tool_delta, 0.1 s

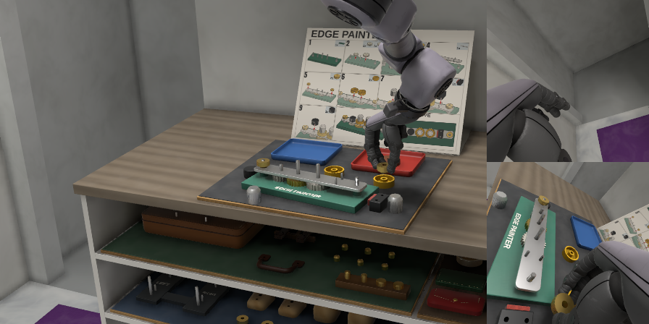R 245 512 1274, 1 100 0, -50 1 87, 18, tips 14 28 124, 22 63 125, 5 60 125, -12 43 55, -28 40 51. L -716 369 1670, 0 100 0, -11 0 -99, 96, tips 15 12 123, 26 -105 124, 5 -106 125, -16 -106 122, -40 -102 103. Base. Camera 599, -2 36 93, 100 7 0

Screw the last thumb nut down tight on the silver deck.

R528511491499502445485t503522493i499488497m500490496r500499501l500499501 L499500500 B500500500
